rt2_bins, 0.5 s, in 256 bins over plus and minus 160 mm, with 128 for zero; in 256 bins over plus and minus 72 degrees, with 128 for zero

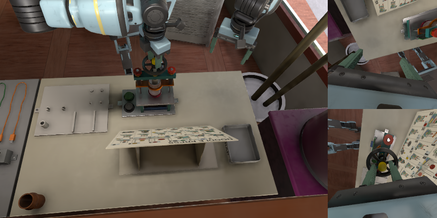R 439 -54 306, 0 0 -100, 97 25 0, 36. L 507 198 324, 1 1 -100, -71 -70 -1, 106. Base. Camera 883 -199 866, -40 18 -90, 33 94 4

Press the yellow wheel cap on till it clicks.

0 128 128 139 128 128 128 172 128 128 128 128 128 128 9 128 128 128
